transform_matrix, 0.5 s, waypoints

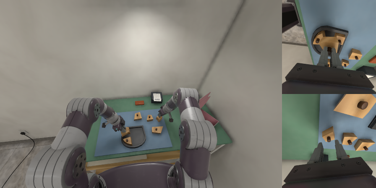R 540 -247 101, 31 12 -94, -37 93 0, 40. L 414 80 133, -3 -31 -95, 100 -7 -1, 14. Base. Camera 25 -9 869, 72 -8 -69, -11 -99 0
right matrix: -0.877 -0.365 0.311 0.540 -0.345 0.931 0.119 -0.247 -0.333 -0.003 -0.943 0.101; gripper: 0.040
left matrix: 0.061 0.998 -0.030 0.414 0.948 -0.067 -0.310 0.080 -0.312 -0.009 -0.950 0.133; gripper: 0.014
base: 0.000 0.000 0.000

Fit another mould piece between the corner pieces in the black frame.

right matrix: -0.877 -0.365 0.311 0.540 -0.345 0.931 0.120 -0.247 -0.334 -0.003 -0.943 0.101
left matrix: 0.283 0.954 -0.099 0.408 0.907 -0.300 -0.296 0.070 -0.312 -0.006 -0.950 0.122; gripper: 0.000
